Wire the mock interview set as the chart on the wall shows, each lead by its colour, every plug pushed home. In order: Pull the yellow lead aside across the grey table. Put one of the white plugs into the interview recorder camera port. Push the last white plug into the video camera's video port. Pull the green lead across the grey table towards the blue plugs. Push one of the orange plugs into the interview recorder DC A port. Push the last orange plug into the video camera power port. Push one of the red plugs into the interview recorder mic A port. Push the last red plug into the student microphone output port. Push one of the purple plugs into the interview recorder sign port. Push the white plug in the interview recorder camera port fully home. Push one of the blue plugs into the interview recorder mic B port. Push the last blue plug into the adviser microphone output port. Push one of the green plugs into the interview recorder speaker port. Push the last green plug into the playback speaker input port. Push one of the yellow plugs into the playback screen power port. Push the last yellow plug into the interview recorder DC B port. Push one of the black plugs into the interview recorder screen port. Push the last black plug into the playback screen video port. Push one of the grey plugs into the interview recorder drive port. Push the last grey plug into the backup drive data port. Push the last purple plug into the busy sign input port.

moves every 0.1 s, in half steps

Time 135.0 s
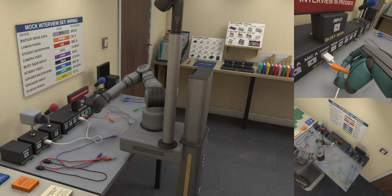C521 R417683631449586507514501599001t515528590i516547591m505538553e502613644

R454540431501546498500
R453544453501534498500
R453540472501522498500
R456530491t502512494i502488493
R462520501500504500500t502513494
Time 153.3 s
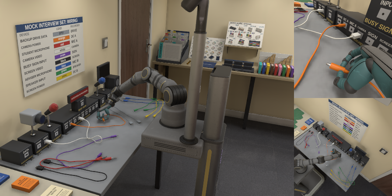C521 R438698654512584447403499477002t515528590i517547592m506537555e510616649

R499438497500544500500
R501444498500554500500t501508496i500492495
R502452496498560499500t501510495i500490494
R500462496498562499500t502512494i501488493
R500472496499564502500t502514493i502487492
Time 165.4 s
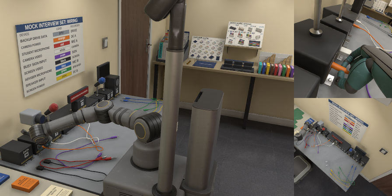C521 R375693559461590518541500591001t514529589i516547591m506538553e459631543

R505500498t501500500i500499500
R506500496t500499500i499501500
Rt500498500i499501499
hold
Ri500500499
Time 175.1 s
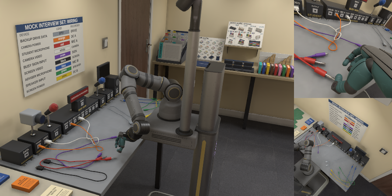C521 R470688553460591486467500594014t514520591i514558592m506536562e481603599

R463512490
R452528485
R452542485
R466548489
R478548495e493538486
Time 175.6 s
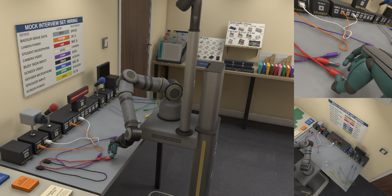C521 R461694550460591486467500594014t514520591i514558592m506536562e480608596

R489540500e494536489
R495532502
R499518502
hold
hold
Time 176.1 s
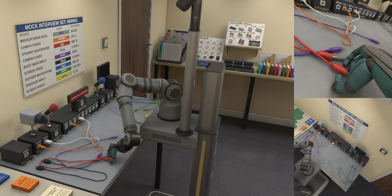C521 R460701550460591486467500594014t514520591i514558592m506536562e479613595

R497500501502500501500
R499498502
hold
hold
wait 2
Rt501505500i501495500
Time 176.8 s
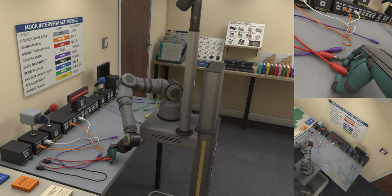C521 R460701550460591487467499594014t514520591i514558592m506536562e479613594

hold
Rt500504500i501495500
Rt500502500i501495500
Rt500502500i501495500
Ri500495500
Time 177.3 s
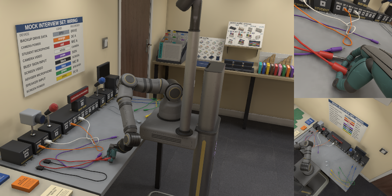C521 R460701550460591487467499594006t515525591i516551592m506536562e479613594

Rt500501498i500497498
Rt500508495i501491494m500500498
Rt501515492i503486490m500500497
Rt502516491i503485490
Rt502517492i503485491m500500497
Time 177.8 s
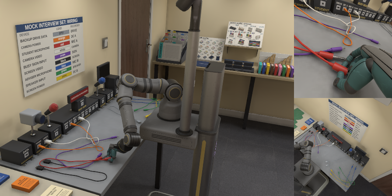C521 R460701550460591487467499594003t514527589i516548590m506537560e479613594

hold
R499496502i503484491m500500497
Ri503484490
hold
Rt503517491m500500498
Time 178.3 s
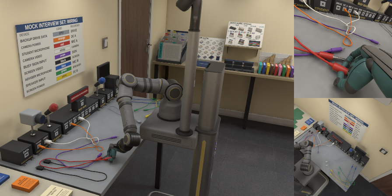C521 R460701550460591487467499594003t514527590i515548591m506537556e479613594

R499488502500498500500
R497470501500496500500
R491446500498494499500m500501498
R483426499498492499500
R466408498500492500500
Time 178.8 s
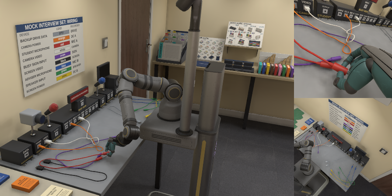C521 R458691549461591484463500593003t515527590i515548591m506538553e480607598

R450394495500492500500
R432384491500490500500e515448535
R417380489500490500500e516454533
R406380489500488500500e514462526
R398382487499488502500e512470517
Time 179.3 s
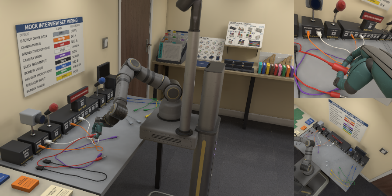C521 R443667547463591482457500590003t515527590i515548591m506538553e483596605

R395384485499484502500
R396384488499484502500
R399382490499482502500
R403376491499480502500
R409370492499478502500
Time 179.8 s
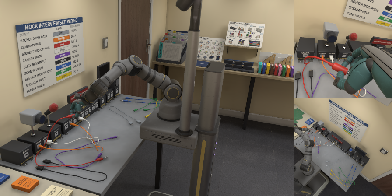C521 R418638544466591476444500583003t515527590i515548591m506538553e486592605

R417366495499478502500
R428362500499476502500
R438358507501476503500
R460372530499474502500
R493400569499474502500
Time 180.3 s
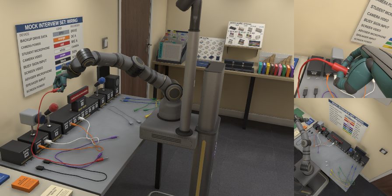C521 R404608545471591470429500571003t515527590i515548591m506538553e488591597

R523446605499474502500e522442641
R549496621499474502500e539442676
R564538617500474500500e557456675
R573564614500474500500e573472664
R577578612501472498500
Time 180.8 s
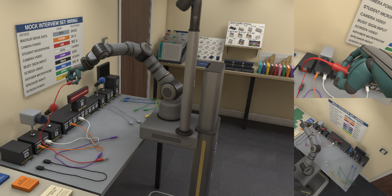C521 R416610571475590465416499555003t515527590i515548591m506538553e498579632

R576586613501472498500
R573592610499472497500
R570596608499474497500
R565602604499474497500
R559608599499476497500
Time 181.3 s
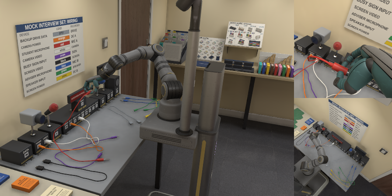C521 R431632595483591461407499536003t515527590i515548591m506538553e517586661

R554614595499476497500e575576582
R547620589501478498500e571578567
R540626582501478498500
R532632576501480498500
R527634571499482497500
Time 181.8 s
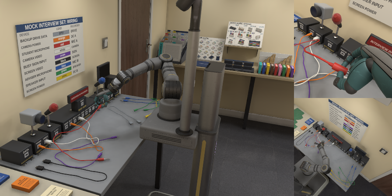C521 R441660614491591459402499520003t515527590i515548591m506538553e532602676

R523632570500484500500e536562523
R520626568500486500500e529562519
R516616566500488500500e520550514
R513606563501490498500e510534507
R511590558501490498500e503524503
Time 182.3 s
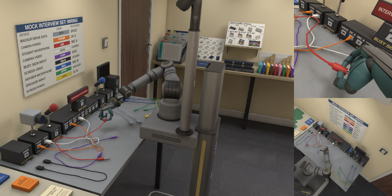C521 R445687629496590457400500509003t515527590i515548591m506538553e539614680

R507576552501490498500
R504562546500492500500
R502550540502492501500
R500538533502492501500
R500526524
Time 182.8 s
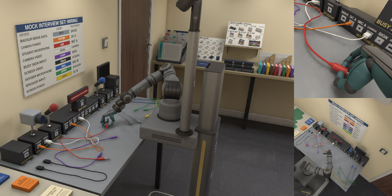C521 R446699637498591458400500503003t515527590i515548591m506538553e538619680

R501514513500496500500e499510502
Re502504501
hold
hold
hold
hold
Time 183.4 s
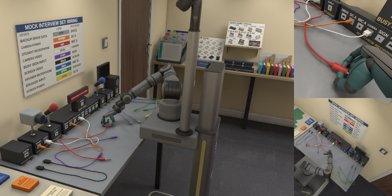C521 R447701639499591458400499501003t515527590i515548591m506538553e538621681

hold
hold
R498500499
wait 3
Rt502510495i502490494
Rt500502499i500498499
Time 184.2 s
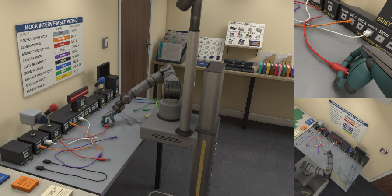C521 R446701639499591458400500501004t515527590i515548591m506538553e538621681

Rt500499500i500501500
Rt500499500i500501500
Rt500498500i500501500
R500500500t500497500i500502499
Rt499493501i499507499m500499503
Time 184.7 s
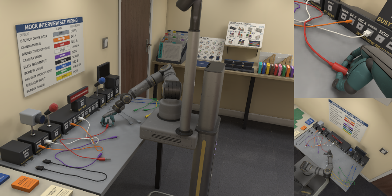C521 R446701639499591458400500501009t515523590i515551591m506538553e538621681

Rt499494500i499507499m500499506
Rt499498500i499505500m500499506
Rt500501500m500500505
Rt500502500m499500504
R500498500t500502500
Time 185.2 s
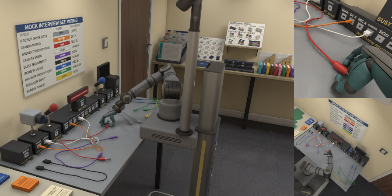C521 R446701639499591458400500501014t514520590i514557591m506536561e538621681

hold
hold
R501494498
R505478498
R508460497
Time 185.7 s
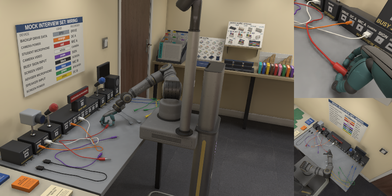C521 R447699639499591458400499501013t514522590i514558591m505536562e539620680

R510440498
R508428497
R503416499
R495414502
R492418503
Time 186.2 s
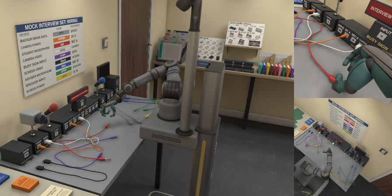C521 R448681638499591458400499501013t514522590i514558591m505536562e545612679

R492428503
R493440501
R495456502
R496474500
hold
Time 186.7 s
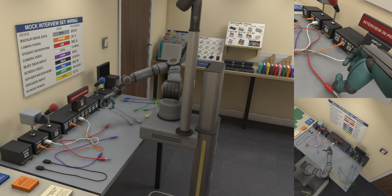C521 R447671639499591458400500501013t514522590i514558591m505536562e547610678

hold
hold
hold
B499505500
R499500502 B497517500
B494532500
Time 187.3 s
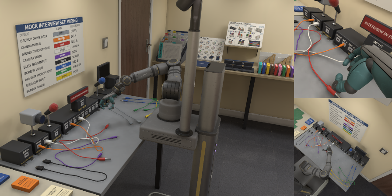C521 R446671637499590457400499501013t514522590i514558591m505536562e547610676

B491545500
B489554500
B488560500
B487562500
B488560500
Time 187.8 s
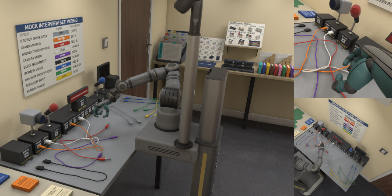C521 R442671608499591458400500501013t514522590i514558591m505536562e542610648

R500500500 B489554500
B491545500
B493533500
B496519500
hold
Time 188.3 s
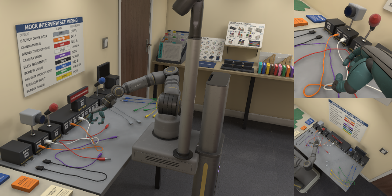C521 R439671587499591458400500501013t514522590i514558591m505536562e539610627

hold
hold
hold
hold
hold
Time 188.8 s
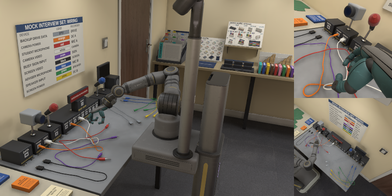C521 R439671587499591458400499501013t514522590i514558591m505536562e539610627

B501500500
B509500499
B521500498
B529499498
B526499499
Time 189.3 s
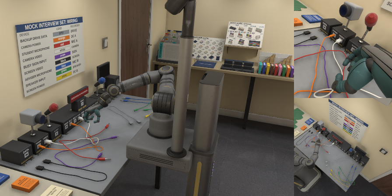C521 R432671590499591458400500502013t514522590i514558591m505536562e533610629

hold
hold
hold
hold
hold
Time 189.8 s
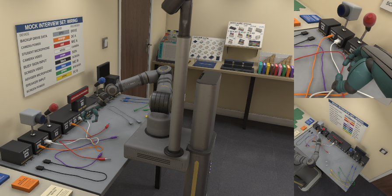C521 R429671591499591458400499502013t514522590i514558591m505536562e530610631

R488500508500510500500t500499500i500501500
R477500518500520500500
R463502529498534499500
R452504538498544499500
R446504546497552501500
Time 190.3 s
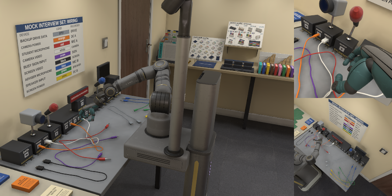C521 R422671597490590458403500524014t514521590i514559591m505536562e525602628

R447502550497558501500e430406446
R449500556497562501500e445448466
R453498560498564504500
R457498566498566504500
R465498568498566504500
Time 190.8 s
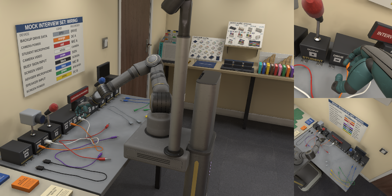C521 R412672609472589464422501562014t514521590i514559591m505536562e515593623

R474500567498566504500e480536515
R481500566501566503500e477530512
R490500566501566503500
R495500564499566502500
R505502562499566502500
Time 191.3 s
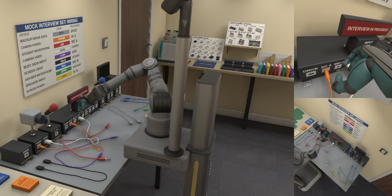C521 R407672624456588482462500592014t514521590i514559591m505536562e509599625

R511502558499568502500e470510498
R520500553501566503500e471510496
R525502551501566503500e471512496
R531500547502566501500e472508494
R535502540502566501500e472508494
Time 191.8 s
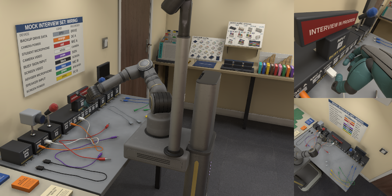C521 R412672638451587508518501598014t514521590i514559591m505536562e503601624

R540500533502566501500e472510494
R543502526501566503500
R547502517501566503500
R550504511502566501500
R549504503500566500500
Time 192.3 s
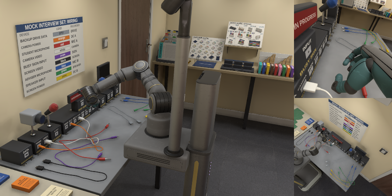C521 R423672644460586533564501577014t514521590i514559591m505536562e497603623

R551506494500564500500
R549508485500564500500
R549510478503566499500e467508485
R546512470503566499500e462500478
R545514463503566499500e460492471
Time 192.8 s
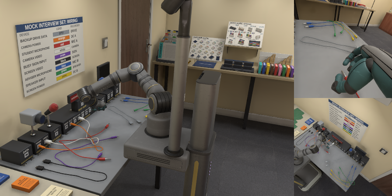C521 R433674641478585548591501541014t514521590i514559591m505536562e491605620

R540516455503564499500e459492469
R536520450501564498500e460494467
R530524448501558498500e460496467
R524528452500552500500e464498468
R518534460500542500500e468506474
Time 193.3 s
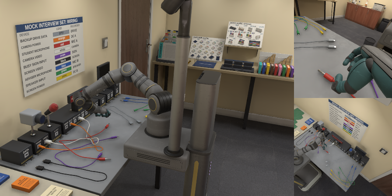C521 R442679629505584554600500491014t514521590i514559591m505536562e482603613

R511538470500532500500e472512479
R507542484500520500500e479518488
R504540495
R502528501
hold
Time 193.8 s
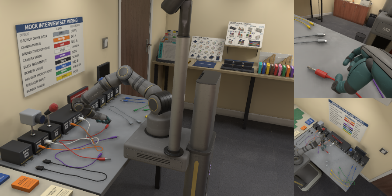C521 R444688626511584554598500479014t514521590i514559591m505536562e477607610

hold
hold
R505504522
R511512540
R513528554
R512542551
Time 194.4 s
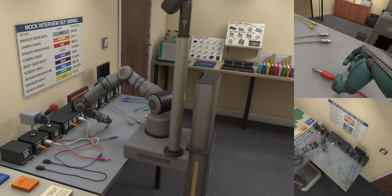C521 R445690632511584554598501479014t514521590i514559591m505536562e478608612

R509550539498500499500
R506548525
R503540512
R502530505
R499518502
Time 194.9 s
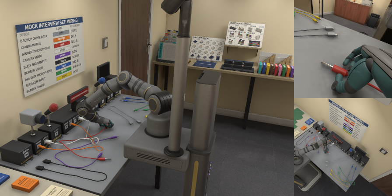C521 R446699637512584553598500479014t514521590i514559591m505536562e477615613

R500508500
hold
hold
Rm501500501
Rt500503500i500498500
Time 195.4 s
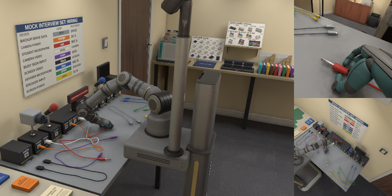C521 R446701637511584553598500479014t514521590i514559591m505536562e477616613

Rt500505500i500496500m500500501
Ri500496500
Ri501496500
Rt501500500i500496500
Rt500496500i500496501
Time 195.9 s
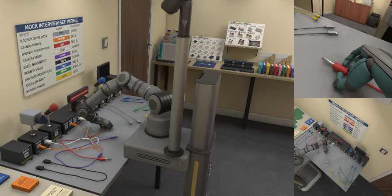C521 R446701637511584553598500479007t514525591i515553591m505536562e477616613

Ri500496501
Ri501495500
Ri501494500
Ri501494500
Ri501495499
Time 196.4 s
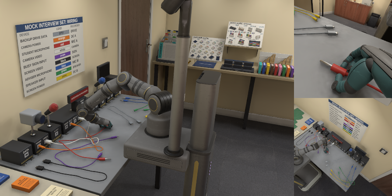C521 R446701637511584553598500479008t514521591i516547593m505536562e477616613

Rt500504499i500497498
Rt501512496i501492494m500500498
Rt502518492i503486489m500500497
R500498500t502517491i504485488
Rt502518491i504482487m500500497
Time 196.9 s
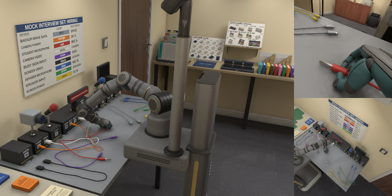C521 R446701637511584553598500479004t514525590i516546592m505536560e477616613

hold
Rm500500497
hold
R500498500
R500494500m500500497
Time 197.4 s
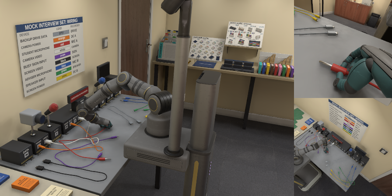C521 R446701637511584553598500479003t514526591i516546592m505536556e477616613

R498476499500498500500
R496456500500494500500
R490434498500480500500
R482426496500464500500m500501499
R475430493498448499500
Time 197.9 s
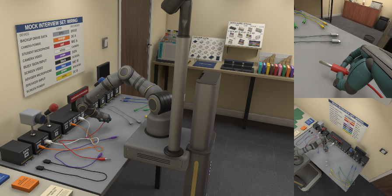C521 R444691637505584554600500490003t514526591i516546592m505537554e479607612

R471444491498438499500e522442490
R467460490498434499500
R465474491498434499500
R461484489498436499500
R459492488498436499500
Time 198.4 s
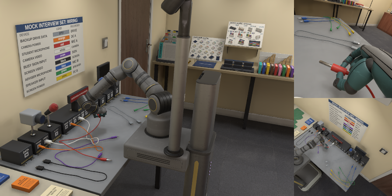C521 R435682634477585547590500544004t514526591i516546592m505537553e483596610

R457498487498434499500
R458502490498434499500
R458508490498434499500
R460514491498436499500
R464524492498440499500e511500509
